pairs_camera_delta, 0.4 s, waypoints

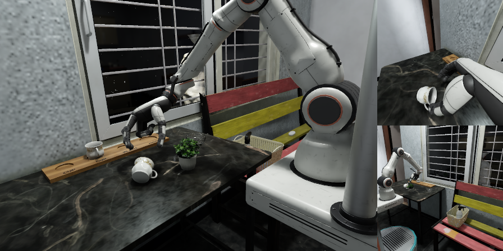R -158 64 852, 0 95 -32, -99 4 10, 88, tips 21 12 177, 34 122 178, 9 121 178, -14 58 94, -31 56 84. Base. Camera 716, -6 -95 -29

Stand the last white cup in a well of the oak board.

position x=+0 y=+76 z=-25 rotation rx=+0.7 ry=-0.3 rz=+0.1 grip=+1 thumb thumb_x=+0 thumb_y=+1 thumb_z=+0 index index_x=+0 index_y=-1 index_z=+0 middle middle_x=+0 middle_y=-1 middle_z=+0 ring ring_x=+0 ring_y=+0 ring_z=+0 little little_x=+0 little_y=+0 little_z=+0 | base forward=+0 left=+0 turn_left=+0.0
